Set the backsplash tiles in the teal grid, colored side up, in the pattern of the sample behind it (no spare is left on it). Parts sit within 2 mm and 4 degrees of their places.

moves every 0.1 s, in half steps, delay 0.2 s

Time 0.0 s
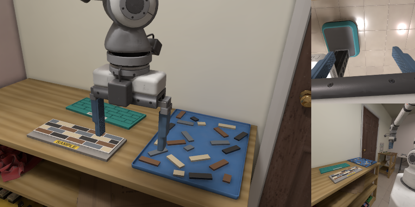C525 R490563350499600500594501465110e408469326

hold
B500500496
B500500486
B500500470
R502500499 B500500451
B500500433
R500500497 B500500418
B500500406
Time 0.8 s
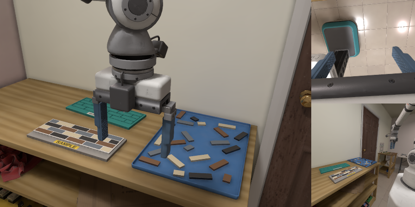C525 R492563344500600500592500460110e409469326

B501499397
R502500499 B501499391
B500500390
R497500500500502500500 B499500393
B501498403
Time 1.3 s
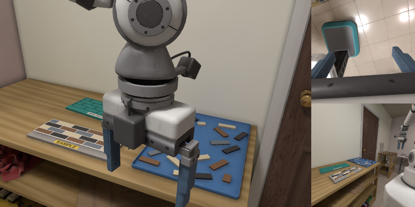C525 R498564319499600500580501440110e412469321

B501499417
B499501434
R491494501 B500499451
R504500502500498500500 B501498469
B505500483
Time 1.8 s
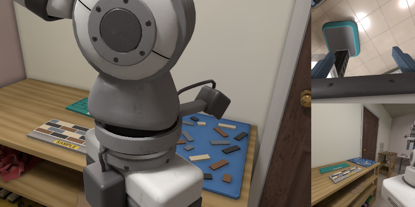C525 R496563296500600500563500423110e414469316

R495498503 B516499489
B527499493
B537500498
B543501500
B547501500
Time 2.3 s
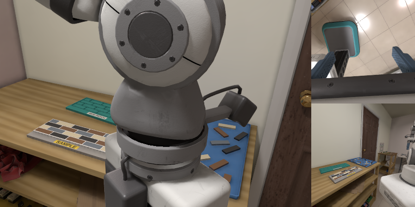C525 R503564296500600501561501421110e420469318

B548501500
B545501500
B538501500
B529501500
B519501500
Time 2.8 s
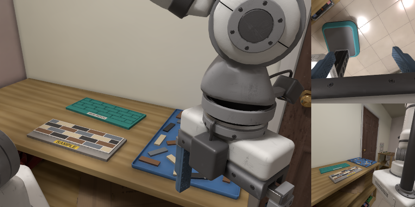C525 R522564311499600500561501421110e438469333

B509501503
B504501512
B504501527
R501500502 B508501547
R502500506 B510501565
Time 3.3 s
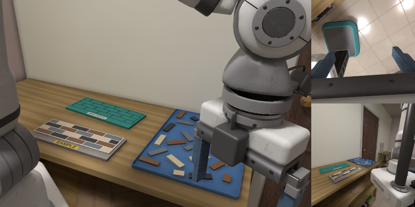C525 R527563315500600501561501421110e445469338

B513501581
B514502593
R500500503 B515502599
B514502602
R500500497500498500500 B515503602
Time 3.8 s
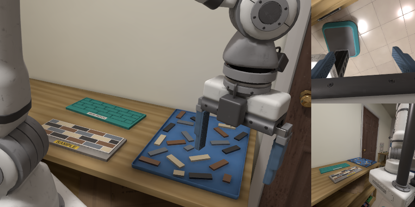C525 R533563340500600500575501433110e447469346

B515504596
B511502582
B507501566
R503500491 B505505544
R496500505500502500500
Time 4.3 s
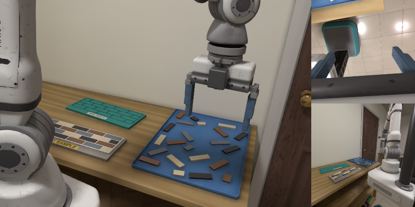C525 R533563372499600500590500455110e449469357

R500500497
hold
R500500500
hold
hold
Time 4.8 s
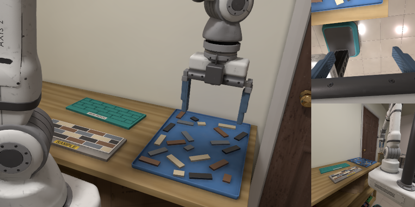C525 R532563377499600500591501459110e449469359

hold
hold
hold
hold
hold
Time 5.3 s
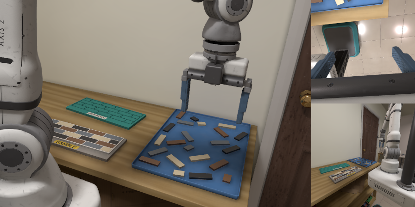C525 R532563378499600500591501459110e449469359

B503500500
B512500500
B520500500
B522500498
B515499495
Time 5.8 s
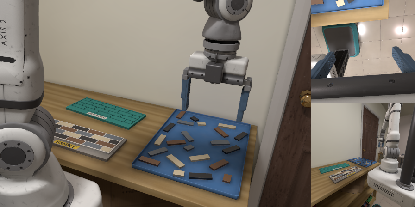C525 R533563381499600501592501460110e449469361

hold
hold
hold
hold
hold
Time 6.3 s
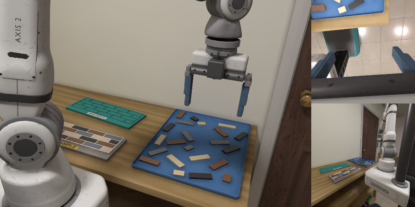C525 R535563385499600500592501460110e452469367

hold
hold
hold
hold
hold
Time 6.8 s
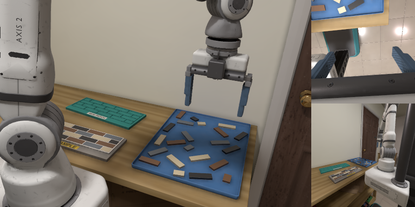C525 R535563386499600500592501460110e452469367

R498506504500494500460 B500500500
R496516512500486500460
R493530522500478500460
R491542528500472500460
R489554540500468500460
R485566549500466500460
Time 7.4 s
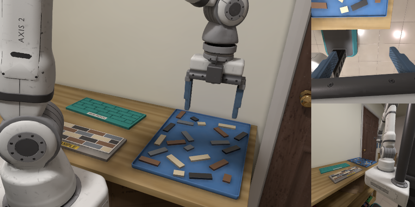C525 R534568389499600500596501470095e453470367

R484574557500468500460
R482582559500468500462
R481586560502468499500
R482590561502468499500
R482590561502468499500
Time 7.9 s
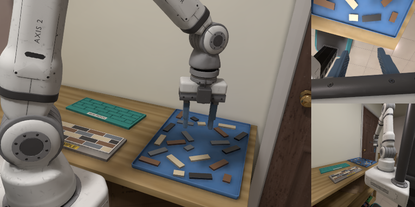C525 R530586402499600499600501499050e461471373

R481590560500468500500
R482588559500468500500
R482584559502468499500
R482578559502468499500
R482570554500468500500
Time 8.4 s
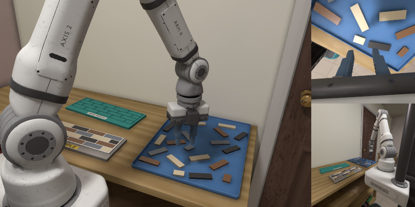C525 R525609417500600499596500527035e475477385

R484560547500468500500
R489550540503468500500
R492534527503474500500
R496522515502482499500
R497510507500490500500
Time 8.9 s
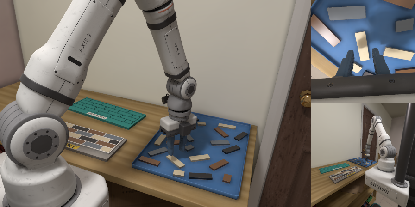C525 R521626430500600500585500553035e484486399

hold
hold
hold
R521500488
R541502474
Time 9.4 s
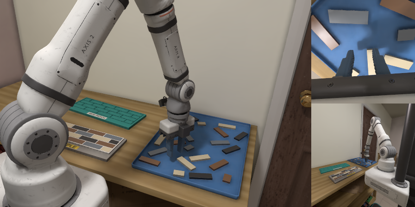C525 R521628431500600500581500559035e486488402

R553512468
R549520468
R531516481
R511506492
hold
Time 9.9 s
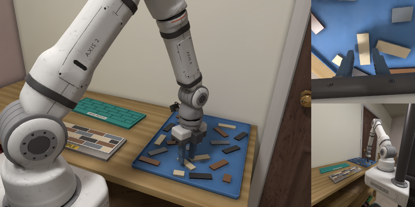C525 R531630425499600500581500558035e492491399

hold
hold
R500504497
R502508496500502500500
R504510495
